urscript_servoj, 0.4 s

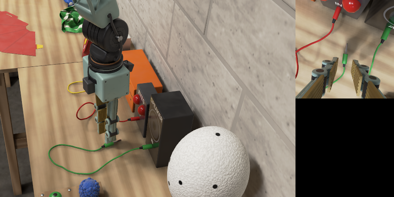R joints -26 48 110 -2 19 14, 698 319 68, 4 0 -100, 24 -97 1, 34. Torso joints 162. Camera 465 -554 912, 29 73 -62, 95 -31 9
servoj([-0.4517, 0.8447, 1.9265, -0.0402, 0.3345, 0.2467])
rq_move(205)
set_torso([0.162])

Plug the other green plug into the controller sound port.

servoj([-0.4497, 0.8762, 1.9237, -0.0316, 0.3068, 0.2373])
rq_move(220)
